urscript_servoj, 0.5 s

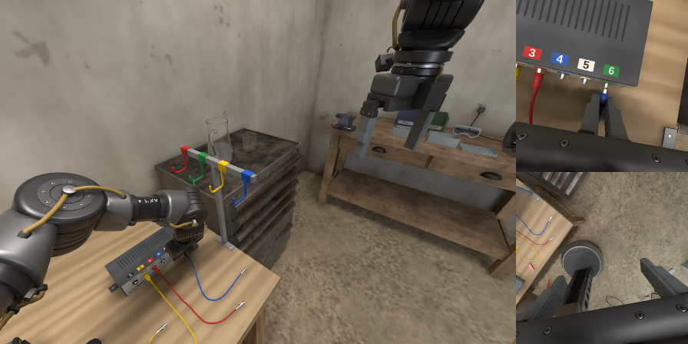R joints -11 147 39 107 -84 57 137, 391 -354 481, 0 0 -100, 0 -100 0, 110. L joints 95 -5 -127 71 -65 -4 -156, 633 93 35, 32 23 -92, 59 -81 0, 10. Torso joints 737. Base. Camera 136 -26 635, 81 -25 -53, -29 -96 0
servoj([-0.1951, 2.5635, 0.6794, 1.8599, -1.4626, 0.9977, 2.3851]) # right
rq_move(0) # right
servoj([1.6620, -0.0887, -2.2249, 1.2328, -1.1315, -0.0783, -2.7166]) # left
rq_move(233) # left
set_torso([0.737])
set_base([0.000, 0.000, 0.0000])

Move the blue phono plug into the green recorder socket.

servoj([-0.2048, 2.5706, 0.6792, 1.8509, -1.4598, 0.9976, 2.3840]) # right
servoj([1.6530, -0.0776, -2.2462, 1.1668, -1.1023, -0.0513, -2.7817]) # left
rq_move(255) # left
set_base([0.000, 0.000, -0.0011])
